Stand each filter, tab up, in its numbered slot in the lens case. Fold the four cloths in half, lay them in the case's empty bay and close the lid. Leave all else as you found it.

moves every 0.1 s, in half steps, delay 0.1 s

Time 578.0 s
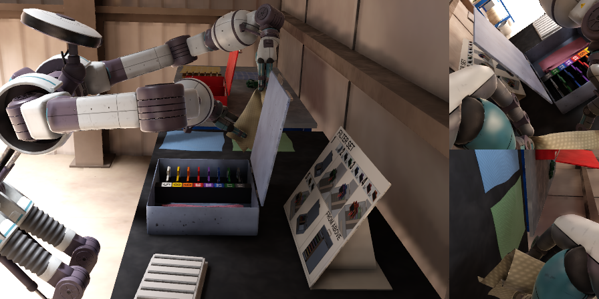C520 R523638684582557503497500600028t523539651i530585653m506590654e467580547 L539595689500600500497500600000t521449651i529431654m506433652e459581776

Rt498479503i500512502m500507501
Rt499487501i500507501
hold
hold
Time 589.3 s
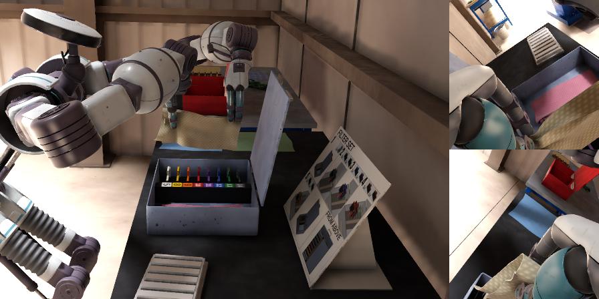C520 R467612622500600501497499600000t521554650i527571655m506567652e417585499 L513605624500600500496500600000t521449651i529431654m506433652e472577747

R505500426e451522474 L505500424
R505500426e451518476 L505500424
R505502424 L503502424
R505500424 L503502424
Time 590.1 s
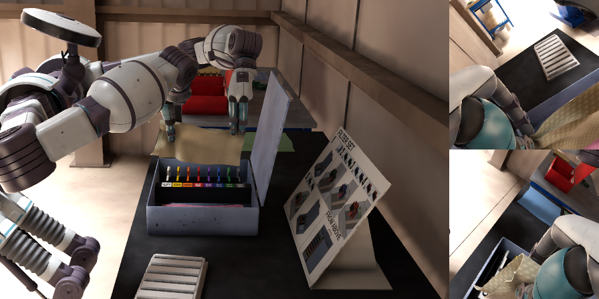C520 R469613592500600501497499600000t521554650i527571655m506567652e399594491 L515606594499600500496500600000t521449651i529431654m506433652e477575722

R505500426 L503502424
R505502426 L503502426e499494425
R504502434 L504502434e492478437
R503500444 L503500444e489470444
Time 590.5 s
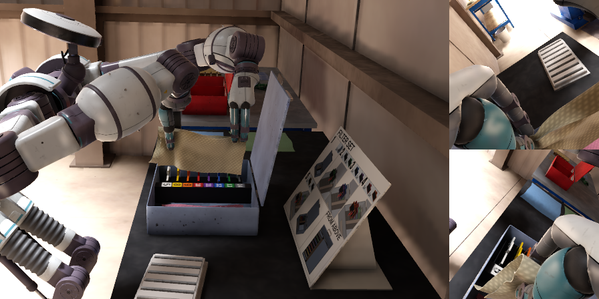C520 R470613576500600501497499600000t521554650i527571655m506567652e390597488 L515606578499600500496500600000t521449651i529431654m506433652e477574706

R503498458 L503498458e491480457
R501500472 L501500472e496492469
R504500486 L502500486
R502500496
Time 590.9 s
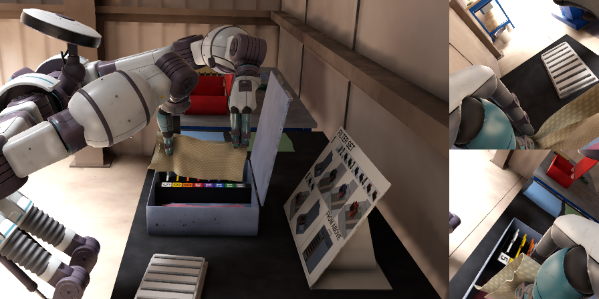C520 R470613566500600501497499600000t521554650i527571655m506567652e386599487 L516606568500600500496500600000t521449651i529431654m506433652e475570696

hold
hold
hold
hold
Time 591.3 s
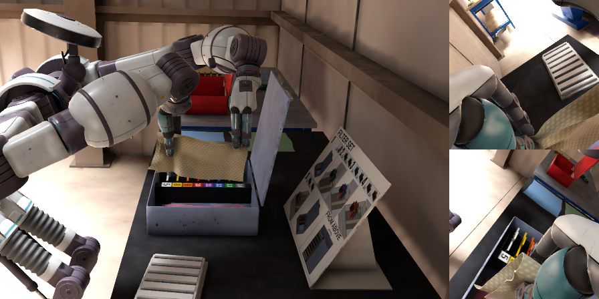C520 R470613566500600500497500600000t521554650i527571655m506567652e386599487 L516605568500600500496500600000t521449651i529431654m506433652e475570696

hold
hold
hold
hold
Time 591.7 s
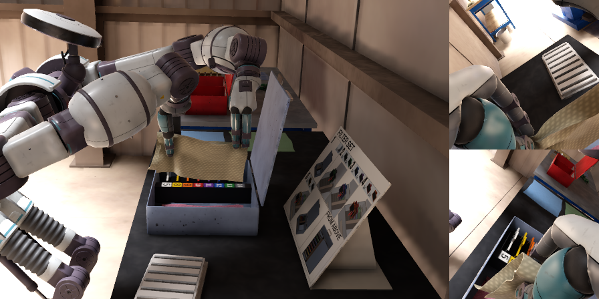C520 R470613566500600500497500600000t521554650i527571655m506567652e386599487 L516606568500600500496500600000t521449651i529431654m506433652e475570696

hold
hold
hold
hold
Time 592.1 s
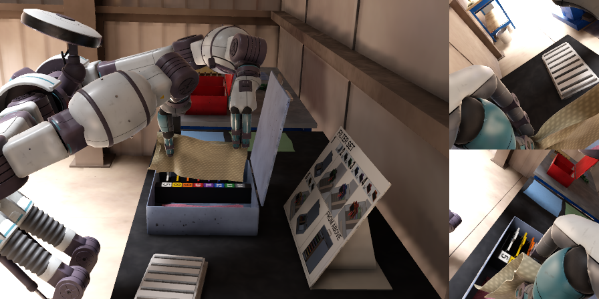C520 R470613566500600500497500600000t521554650i527571655m506567652e386599487 L516606568500600500496500600000t521449651i529431654m506433652e475570696

R502512500 L502510500
R504524500 L502520500500502502500
R508538499500498502500 L504532498
R510546499 L506536499498500500500
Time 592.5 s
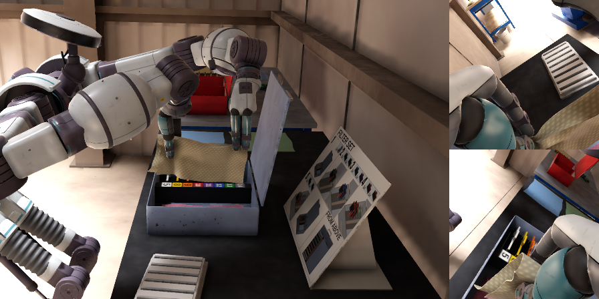C520 R471617566500600500497500600000t521554650i527571655m506567652e386600487 L516608568499600500497500600000t521449651i529431654m506433652e475573696

R510548501498500500500 L506540499
R506546501 L506538499498500500500e505520507
R504542500496500500500 L502538498496500500500e507520507
R504542500496500500500 L500538496496500500500e505518509
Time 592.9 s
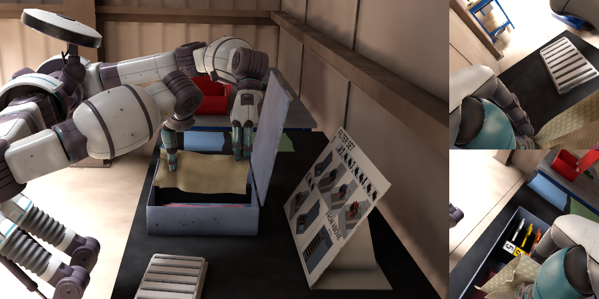C520 R473627566499600498497501600000t521554650i527571655m506567652e385601487 L518616568500600498497502600000t521449651i529431654m506433652e477577697

R504542500494500499500e496504502 L500538496496500500500
R500542496494500499500e496504500 L503538494496500500500
R501536494490500499500e498500500 L501532492494500499500
R499540494488500499500e502502500 L497536492494500501500
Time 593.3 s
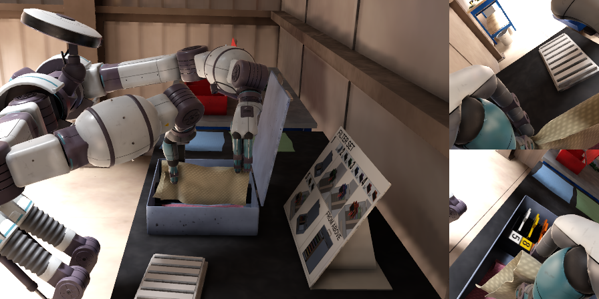C520 R473634565500600495497505600000t521554650i527571655m506567652e385601487 L518623566500600496497504600000t521449651i529431654m506433652e478580698

R501534494486500498500 L499532492494500499500
R500534496486500498500 L501532492494500499500
R500532500488500499500 L501532494
R500530502490500499500 L500528496496500500500
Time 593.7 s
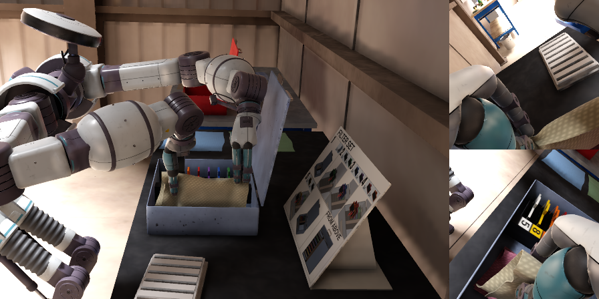C520 R473643564500599484497516599000t521554650i527571655m506567652e386602487 L518631564500600491497509600000t521449651i529431654m506433652e479586699

R500526502492500499500 L498524498494500499500
R500524502492500499500 L498524498
R500522502494500499500 L500520500496500500500
R500518502496500500500 L500518502
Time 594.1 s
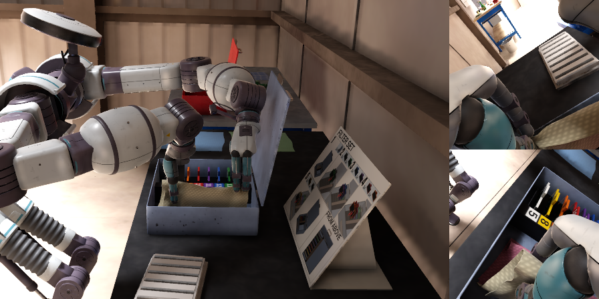C520 R473649564500598478497522598000t521554650i527571655m506567652e387602487 L518636564500599489497511599000t521449651i529431654m506433652e480591701

R500516502496500500500 L501518508498500502500
R500514504 L501516512498500502500
R499512508498500500500 L500514516496500500500
R499510508498500500500 L498512518
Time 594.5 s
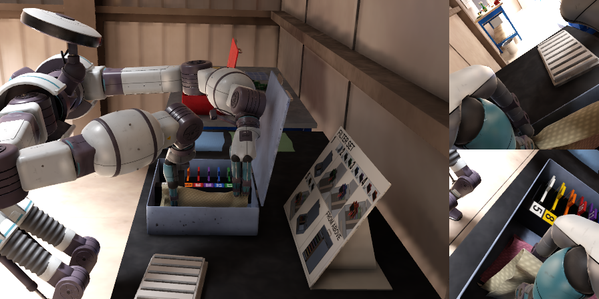C520 R473652564501597476497524597000t521554650i527571655m506567652e388602487 L518640565500599487497513599000t521449651i529431654m506433652e480594704

R499510510 L497512522498500500500
R499510510498500500500 L499512522
R499510510 L500514520e499504526
R499508508 L500514520498500502500e502504520
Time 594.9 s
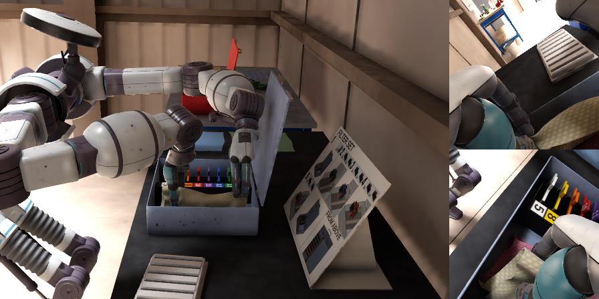C520 R473654566501597475497525597000t521554650i527571655m506567652e390602488 L517642570500599485497515599000t521449651i529431654m506433652e481595709

R499508508 L500512520
R499508508 L500514518
R501506508e508492501 L500514518
R499506506 L500516520498500500500
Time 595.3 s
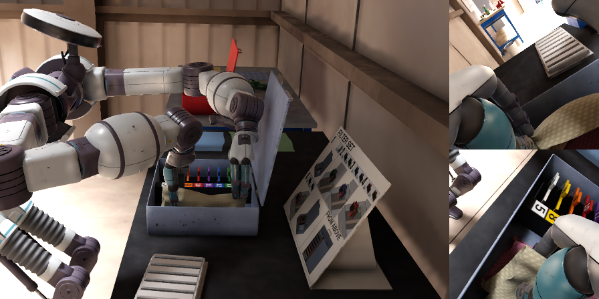C520 R473656568501597475497525597000t521554650i527571655m506567652e391603488 L517645574500599484497516599000t521449651i529431654m506433652e481597714

R499506508 L500514520
R499508508 L498518520
R499506508 L500516518
R499506508 L500516516
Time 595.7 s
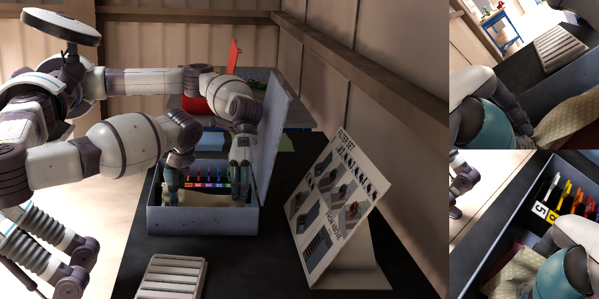C520 R473657570501597475497525597000t521554650i527571655m506567652e391602488 L517649578500599483497517599000t521449651i529431654m506433652e481599718

R499506508 L498514516
R499504508 L498514516
R499504508 L500514516
R499504508 L500514514
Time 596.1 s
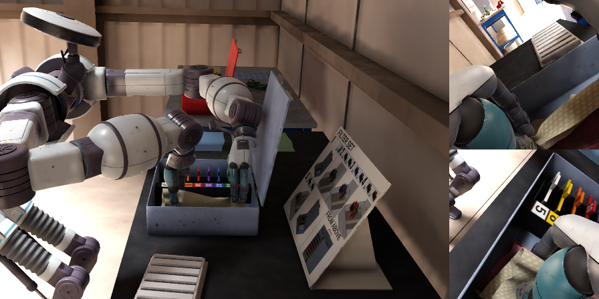C520 R473658571501597475497525597000t521554650i527571655m506567652e392602488 L517652581500599483497517599000t521449651i529431654m506433652e480601722

R501506506 L501514512
R501504506 L499514512
R500504504 L499512510
R500502504 L499508508
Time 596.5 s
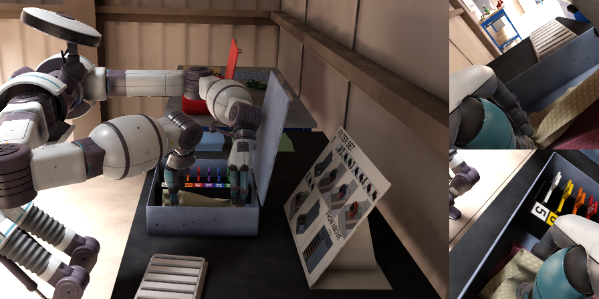C520 R473659573501597475497525597000t521554650i527571655m506567652e393602489 L517655584500599483497517599000t521449651i529431654m506433652e480603724

hold
hold
hold
Rt503519492i502481492m500496498 Lt503477490i500517493m500504498
Rt502501498i502495497m500506500 L502500500498500500500t502492496i500506497m500497500
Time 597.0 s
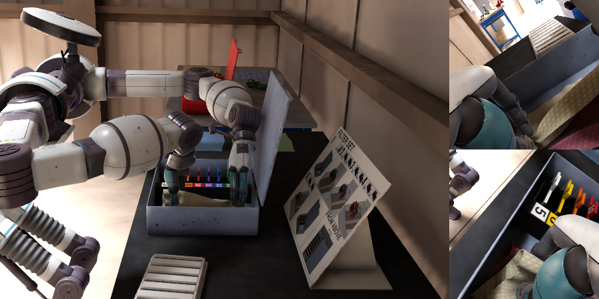C520 R473659573501597475497525597000t522554650i528571655m506567653e393602489 L517655584500599483497517599000t521449651i529431654m506433652e480603724

Rt500481502i502511499m500516501 Lt500509501i501493500m500489502
Rt499474503i500517500m500516502 Lt500515502i500489501m500487502
Rt499474503i500518501m500515502 Lt500517503i500487502
Rt500487501i500508501 Lt500509501i500494501
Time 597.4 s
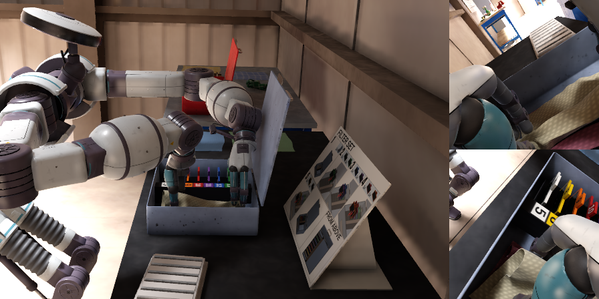C520 R473659573501597475497525597028t522535653i530584654m506583654e393602489 L517655584500598482497518598017t522460653i530423654m506422654e480604725

Rt500496500m500504500 Lt500502500
hold
Rt500501500
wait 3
R500500502t500498500i500502500m500502500 L500498500
R500498504 L500498500500500498500t500501500i500499500m500499500
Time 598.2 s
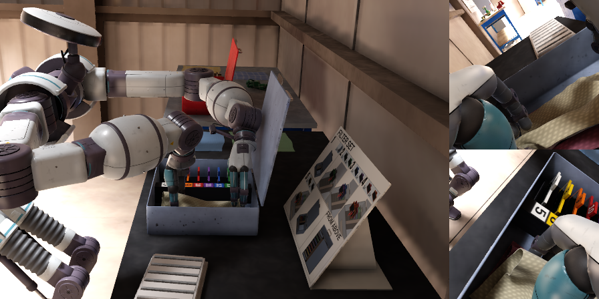C520 R473659573501597475497525597040t522528653i530589655m506589654e393602489 L517655584500598482497517598025t522464653i530419655m506419654e480604725

R499496506t500495500i500505500m500505500 L500496502e500488504
R501494508t500498500i500501500m500501500 L500494504t500502500m500499500
R501492510t500496500i500504500m500504500 L500494504
R501490510498500500500t500498500i500501500m500501500 L500494502i500499500m500499500
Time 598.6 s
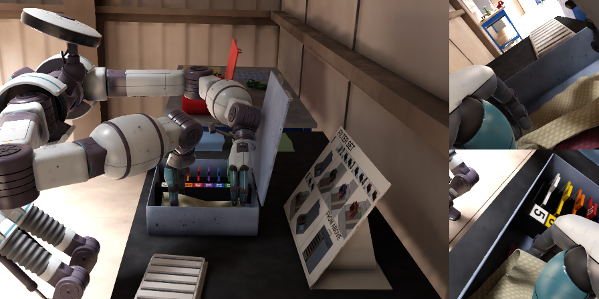C520 R473658574501597475497525597048t521524653i530592655m506592654e395602489 L517654585501598483497517598027t522466653i530418655m506418654e480602725

R499490510t500495500i500504500m500505500 L500494502
R499490510t500499500i500501500m500501500 L500492504t500501500i500499500m500499500
R499488512t500497500i500503500m500503500 L500492504
R501486512t500499500i500501500m500501500e512490501 L500492504i500499500m500499500
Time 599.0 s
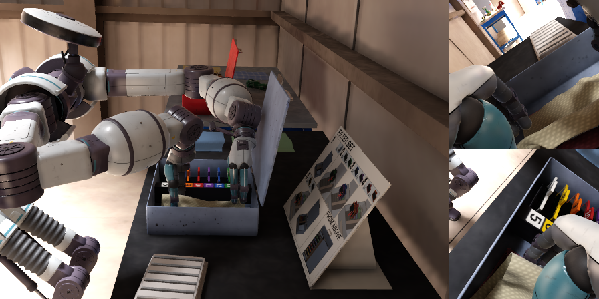C520 R473656577501597474497526596054t521521653i530595655m506596654e396602489 L517653585501598483497517598029t521467653i530417655m506417654e480601726

R501484512t500497500i500503500m500502500e512490503 L500492504t500501500
R501484512i500502500e510492501 L499490506t500502500i500499500m500498500
R498486514e510494503 L499490506i500499500
R498484514 L501488506t500502500i500498500m500498500
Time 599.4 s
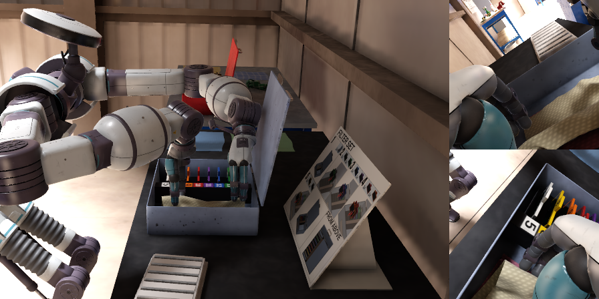C520 R473653579501597474497526596059t521518653i530598655m506598654e399600490 L517651586501598483497517598032t521468653i530416655m506416654e480601727

R498482514 L501486508502500500500
R498480514502500500500 L499484510t500502500i500498500m500499500
R498480514504500500500 L499482510502500500500m500499500
R498478514506500501500 L499482510502500500500t500502500i500498500m500498500
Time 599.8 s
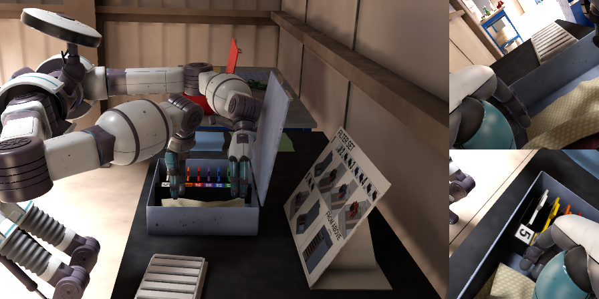C520 R472649582501597475497525597060t521518653i530598655m506598654e400599491 L517648588501599483497517599036t521470653i530414655m506414654e480599728

R498476516 L499478510504500500500
R498476518504500500500 L499478512t500502500m500498500e497478508
R498474520506500501500 L498476514504502500500t500502500i500498500m500498500e497476506
R498472520506500501500 L498474516504502500500
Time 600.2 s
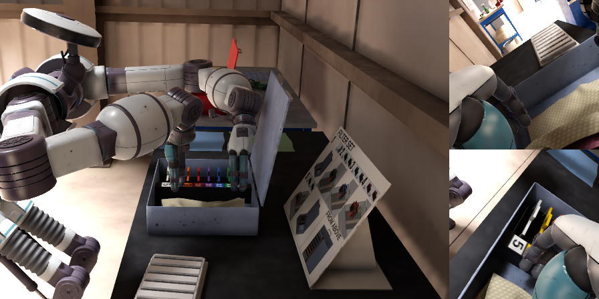C520 R472644586500598478497522597060t521518653i530598655m506598654e402598491 L517644591501599485497515599039t521472653i530412655m506412654e479595730

R498468520506500501500 L496470516504500500500t500503500i500497500m500497500
R495468522508500501500 L496468518504500500500t501502500i500499500m500499500
R495466524508500501500e504486502 L496466520506500501500t501504500i500497500m500497500
R493464525508500501500 L495464522506500501500t500502500i500499500m500499500
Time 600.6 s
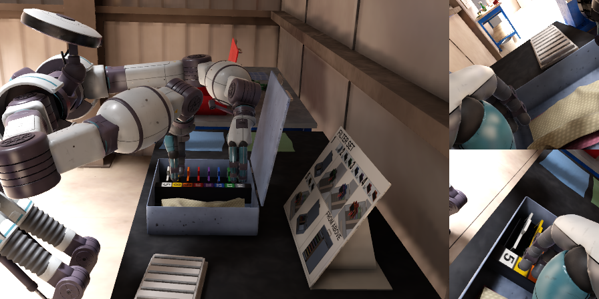C520 R471637591500599483497517599060t521518653i530598655m506598654e403596492 L516637594500599488497512599044t521474653i530410655m506410654e478590732

R493460527508500501500 L495460524506500501500t500504500i500496500m500496500e492468513
R493460527510500501500 L495460524t500501500i500498500m500499500e492466513
R495466524508500501500 L496466520504500500500t500504500i500496500m500496500e495470509
R496476518506500501500 L498478514504500500500e495484505
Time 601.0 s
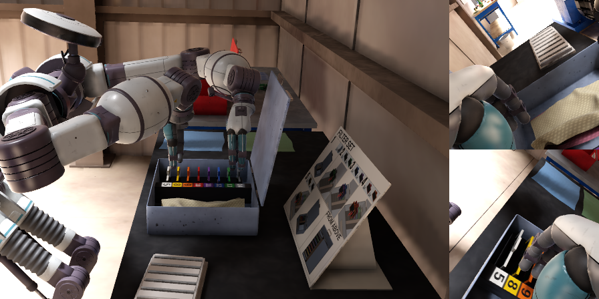C520 R470629597500599489496511599060t521518653i530598655m506598654e405593493 L515629599500600491497509600051t521477653i530406655m506407655e477584734

R499488510504500500500 L499486506
hold
hold
hold
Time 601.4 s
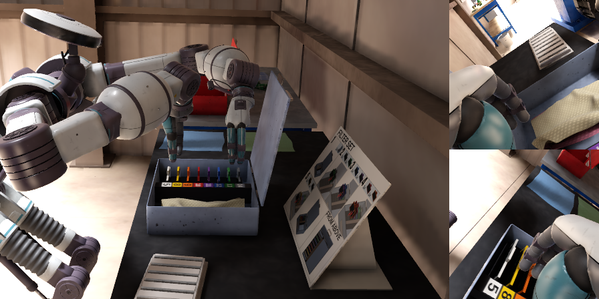C520 R470627599500600491496509600060t521518653i530598655m506598654e406593493 L515627600500600493497507600056t521480653i530404655m506404655e477583735

R499498512 L501498512502500500500
R497498524502500500500 L499498526
R493496539504500500500 L497496542502500500500
R492496551504500500500 L496496552504500500500
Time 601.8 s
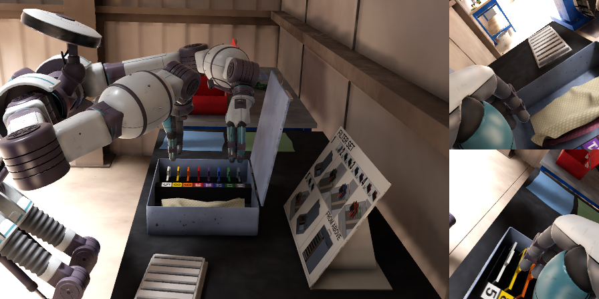C520 R469626603500600492496507600060t521518653i530598655m506598654e408593494 L514627605500600494497506600056t521480653i530404655m506404655e476583739

R490494563506500499500 L494494562e484488548
R489494571506500499500 L494494570504500500500
R489496575508500499500e542480523 L493494576506500501500
R491496577508500501500 L493496578506500501500
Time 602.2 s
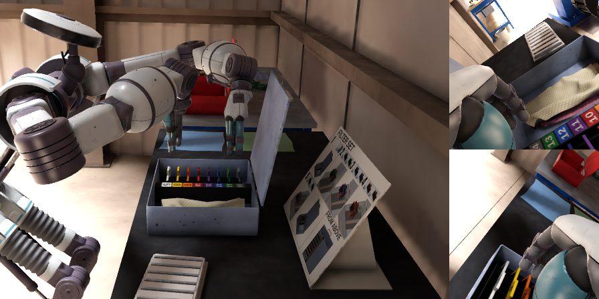C520 R467625618500600496497504600060t521518653i530598655m506598654e417590498 L513625619500600497497503600056t521480653i530404655m506404655e472582750

R493498578506500501500 L497496578506500501500
R492498580506500501500 L497498578e475500557
R494500586 L496500584e470500563
R493500590502502498500 L495500590e465508570
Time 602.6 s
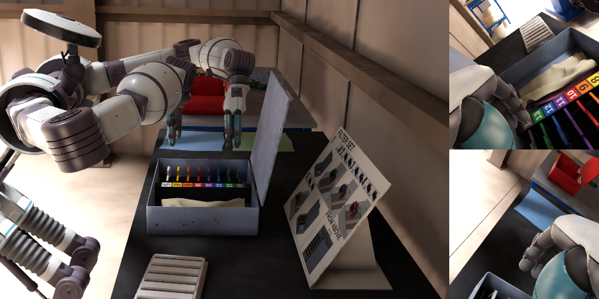C520 R466625635499600500497500600060t521518653i530598655m506598654e429586506 L512625636500600500497500600056t521480653i530404655m506404655e466582763

R494502598e573468561 L494502596e463514572
R494504602e574468567 L496504600e461516572
R496504602e573466575 L498504602e457514573
R496508600e571472579 L498506602e453516569
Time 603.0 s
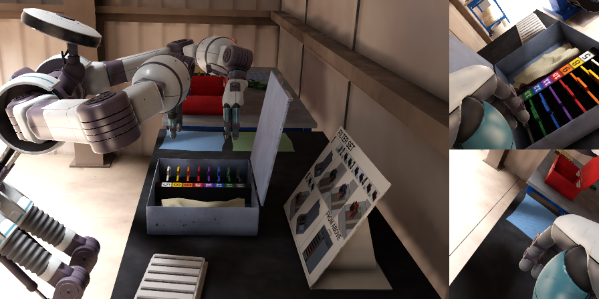C520 R465625656500600499497501600060t521518653i530598655m506598654e445578520 L511626657500600499497501600056t521480653i530404655m506404655e458585779

R496508600e567470583 L494506600e452516565
R494508600e564476586 L494508600e450516562
R492510600e559476592 L492510600e450518560
R490514601e555476593 L492512600e447518558
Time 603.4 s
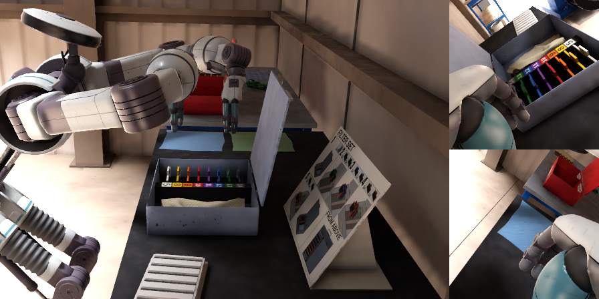C520 R463627677499600499497501600060t521518653i530598655m506598654e459573539 L510627678500600499497501600056t521480653i530404655m506404655e447589793

R488518599e549476593 L490516598e445518556
R488518599e545480596 L488518597e441518551
R486522599e541482598 L486520597e440520547
R486522599e536484599 L486520597e440520545
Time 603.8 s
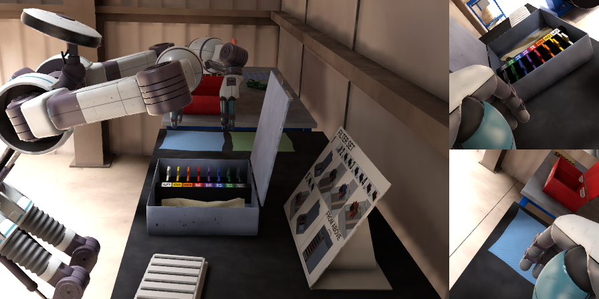C520 R461630696499600500497500600060t521518653i530598655m506598654e467569554 L508631696500600500497500600056t521480653i530404655m506404655e438592802

R484522599e532488601 L486522597e438518543
R486522597e528492602 L486524597e441518541
R486522597e524494604 L486522597e443516539
R486524597e520496603 L486522597e443516537
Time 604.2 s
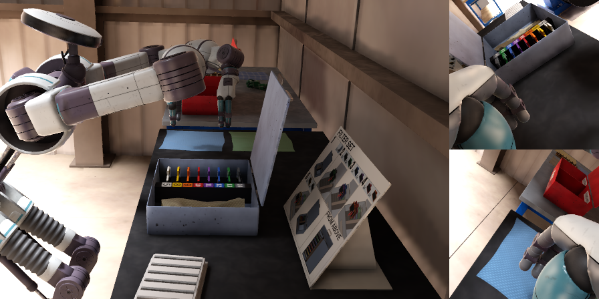C520 R458635719499600499497501600060t521518653i530598655m506598654e476566581 L505636719500600500497500600056t521480653i530404655m506404655e422597814

R484524597e514498602 L486524595e444514529
R486522595e510500600 L487522593e446512530
R487520587e505504589 L488522585e449512520
R491520575e502506579 L489522573e458510517
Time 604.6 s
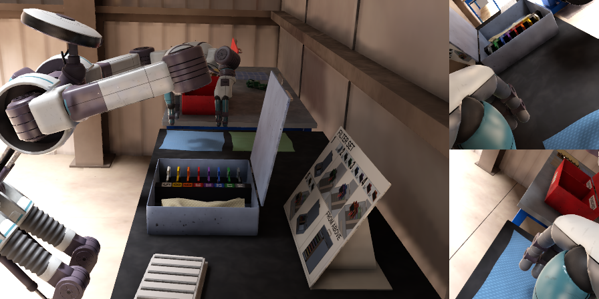C520 R454640739499600499497501600060t521518653i530598655m506598654e478566602 L502640739500600500497500600056t521480653i530404655m506404655e410600820

R493524560 L491526557e470508513
R494526548 L492524545
R495530538 L495526538
R496532532 L496532532
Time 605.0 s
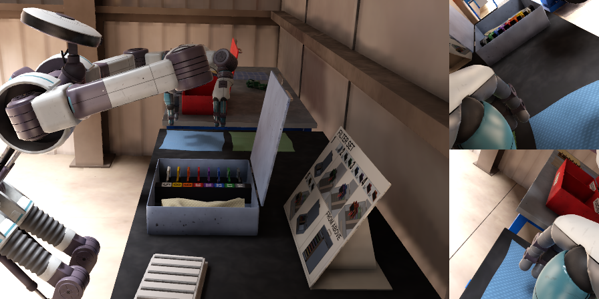C520 R453646750499600500497500600060t521518653i530598655m506598654e479568614 L500646749500600500497500600056t521480653i530404655m506404655e404602823

R497534528 L497536526
R497538522 L498538520
R498542516e501516522 L496542514
R499542510 L497542508
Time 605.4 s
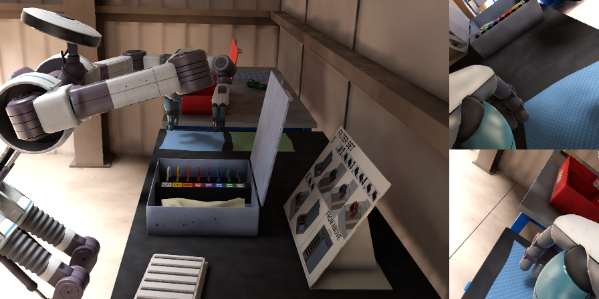C520 R452654755499600500497500600060t521518653i530598655m506598654e479573620 L500654754500600500497500600056t521480653i530404655m506404655e402605824

R500536504e505522505 L500536504
R500530500e508532503 L500528502
R500518500e506524501 L500516500
Re502510500 L500506500
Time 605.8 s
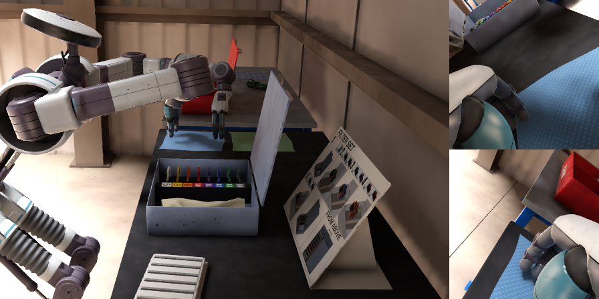C520 R452660755499600500497500600060t521518653i530598655m506598654e480577621 L500660755500600500497500600056t521480653i530404655m506404655e402606824

Le500494500
hold
hold
R500508500 L498510500
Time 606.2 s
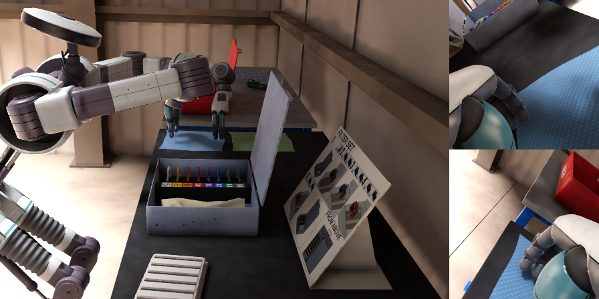C520 R452660755500600500497500600060t521518653i530598655m506598654e480577621 L499660755500600500497500600056t521480653i530404655m506404655e402605824

R500512502e504516498 L500512500
R500516502502500498500e506526497 L500514500
R500514502e506530499 L500512500
R500512502e506534499 L500514502e500510500
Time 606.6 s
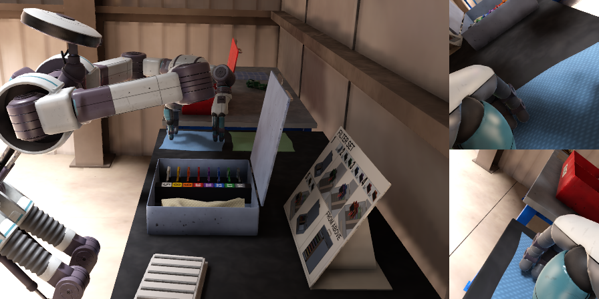C520 R452662756500600501497499600060t521518653i530598655m506598654e481582621 L499663755500600500497500600056t521480653i530404655m506404655e401606824

R500514502e506536499 L498512502e500498500
Re504522497 L500506502498498500500
hold
hold
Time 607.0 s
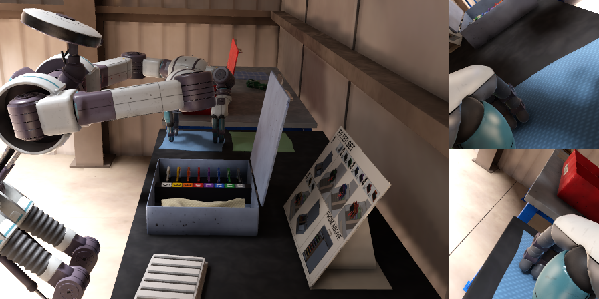C520 R452664756500600501497499600060t521518653i530598655m506598654e482587621 L499664755500600500496500600056t521480653i530404655m506404655e401606824

hold
L500502500
R500502500 L500504500
R500504500 L500506500
R500506500 L500506500
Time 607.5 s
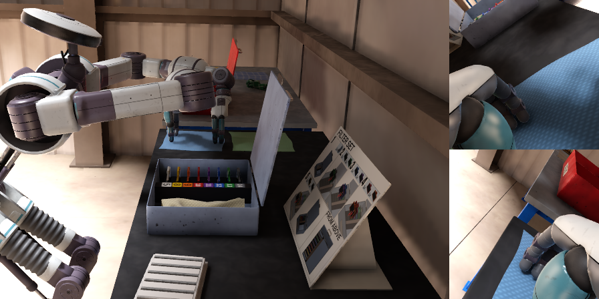C520 R452664756500600501497499600060t521518653i530598655m506598654e482587621 L499665755500600500496500600056t521480653i530404655m506404655e401606824

R500506502 L500506500
L500508500
R500506500
hold
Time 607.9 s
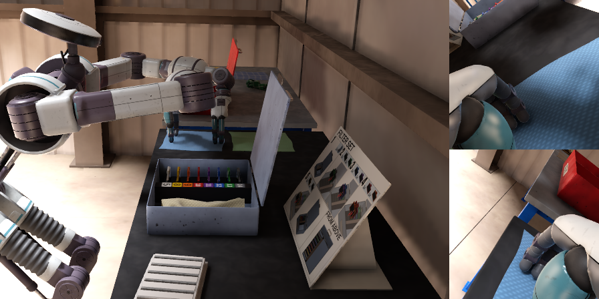C520 R452665756500600501497499600059t521518653i530597655m506598654e482587621 L499665755500600500496500600056t521481653i530404655m506404654e401606824

Lt500499501
hold
hold
R500508500 Lm500499500
L500506500
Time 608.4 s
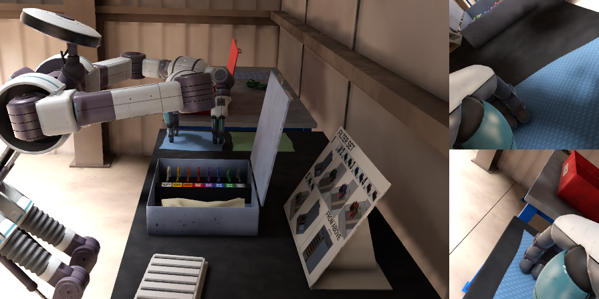C520 R452665756500600502497498600060t521518653i530598655m506598654e482587621 L499665755500600500496500600056t521480654i530404655m506404654e401606824

Ri500501500 Lt501500500
Rt501500501
Lm500499501
Rm500501500
hold
R500506500 L500508502500500502500
Rt501500500i501501500 L500508500502500502500t501499499
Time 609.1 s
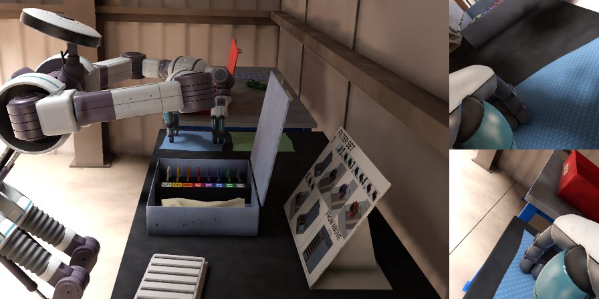C520 R452665756500600501497499600059t521518654i530598655m506598654e482587621 L499665755500600500496500600056t521481654i530404655m506404655e401606824

R500506500498500500500
L500508500502500500500
L500506502
Lt500501501m499498501
